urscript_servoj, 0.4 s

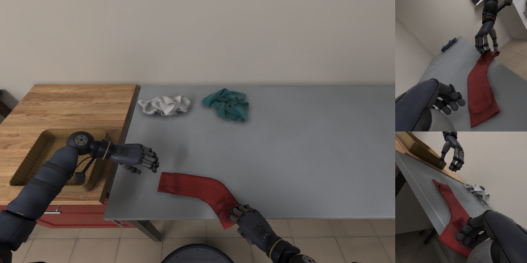R joints -38 46 -31 125 -40 -12 56, 256 -126 812, 32 26 -91, 72 56 41, 35, tips 15 22 124, 21 72 125, 4 72 126, -12 73 122, -28 75 109. L joints 10 41 -19 96 97 -76 -77, 418 184 878, 0 -34 -94, 0 94 -34, 50, tips 15 -15 124, 21 -79 126, 4 -79 125, -12 -79 122, -28 -82 109. Torso joints 773. Base. Head 0 52. Camera 125 0 1477, 62 0 -79, 0 -100 0
servoj([-0.6645, 0.8044, -0.5336, 2.1794, -0.6986, -0.2150, 0.9714]) # right
rq_move(162) # right
set_thumb([0.015, 0.022, 0.124]) # right
set_index([0.021, 0.072, 0.125]) # right
set_middle([0.004, 0.072, 0.126]) # right
set_ring([-0.012, 0.073, 0.122]) # right
set_little([-0.028, 0.075, 0.109]) # right
servoj([0.1823, 0.7084, -0.3309, 1.6824, 1.6852, -1.3299, -1.3506]) # left
rq_move(122) # left
set_thumb([0.015, -0.015, 0.124]) # left
set_index([0.021, -0.079, 0.126]) # left
set_middle([0.004, -0.079, 0.125]) # left
set_ring([-0.012, -0.079, 0.122]) # left
set_little([-0.028, -0.082, 0.109]) # left
set_torso([0.773])
set_base([0.000, 0.000, 0.0000])
set_head([0.0015, 0.9074])

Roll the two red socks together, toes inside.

servoj([-0.8405, 0.3854, -0.1607, 1.9772, -0.8438, 0.3900, 0.8697]) # right
rq_move(161) # right
set_middle([0.004, 0.073, 0.126]) # right
set_ring([-0.012, 0.074, 0.122]) # right
servoj([0.1847, 0.7072, -0.3325, 1.6807, 1.6837, -1.3301, -1.3497]) # left
rq_move(123) # left
set_index([0.021, -0.080, 0.126]) # left
set_middle([0.004, -0.080, 0.125]) # left
set_ring([-0.012, -0.080, 0.122]) # left
set_base([0.000, 0.000, 0.0004])
